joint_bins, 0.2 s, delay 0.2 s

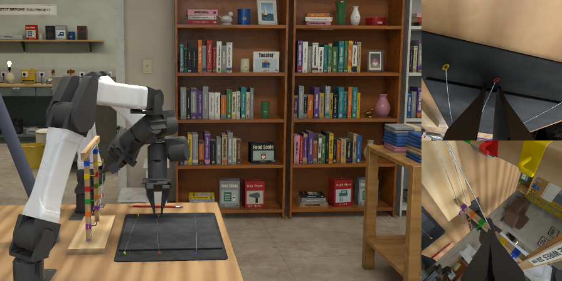R joints 54 24 75 81 35 -38, 158 51 996, -67 48 -57, -73 -24 64, 0. L joints 14 -6 134 43 67 -69, 288 211 837, 4 -42 -91, 100 9 0, 16. Camera 431 -1500 1303, 1 99 -14, 100 -1 0

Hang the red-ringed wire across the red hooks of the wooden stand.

127 129 125 129 129 127 0 128 128 128 128 128 128 54
